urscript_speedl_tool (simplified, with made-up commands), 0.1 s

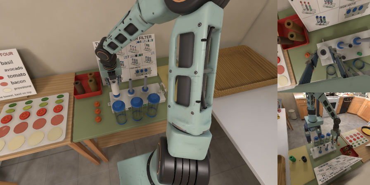R -142 551 507, -7 96 26, 97 0 25, 44. Base. Head -15 52. Camera 715, 0 78 62, 100 0 0

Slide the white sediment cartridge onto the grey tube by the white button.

speedl(in_tool([-0.012, 0.001, 0.041, 0.00, 0.00, 0.00]), a=5)
rq_move(194)
set_base([0.000, 0.000, 0.00])
set_head([0.00, 0.00])
